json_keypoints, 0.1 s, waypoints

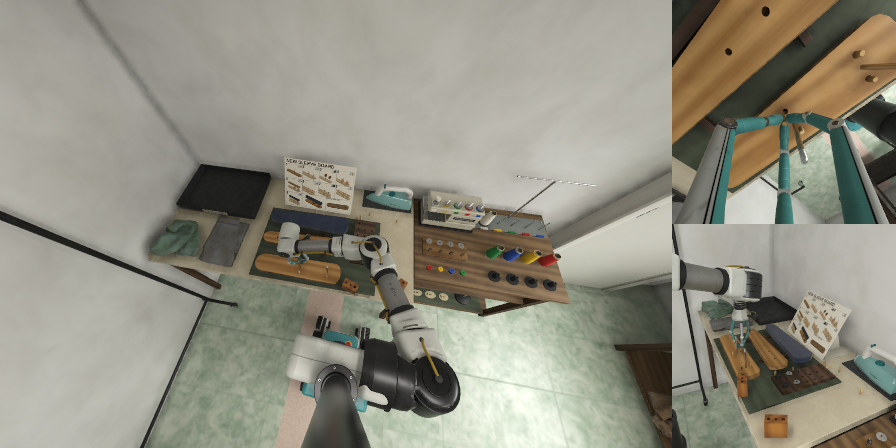R 400 297 871, -5 -2 -100, -92 -39 5, 4, tips 0 -8 199, 8 5 199, -8 5 199. Base. Camera 42 15 1993, 48 11 -87, 23 -97 0
{"arm": {"points": [405.8, 298.8, 991.0, 411.3, 301.4, 870.5, 389.0, 291.8, 871.8], "thumb": [0.0, -7.8, 198.7], "index": [7.6, 4.6, 199.2], "middle": [-7.5, 4.9, 199.0]}, "base": [0.0, 0.0, 0.000]}

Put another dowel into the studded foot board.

{"arm": {"points": [406.2, 296.9, 990.9, 411.4, 299.4, 870.5, 389.7, 290.0, 871.7], "thumb": [0.0, 3.3, 194.7], "index": [-8.7, -4.9, 191.8], "middle": [8.5, -4.9, 191.8]}, "base": [0.1, 0.8, 0.000]}
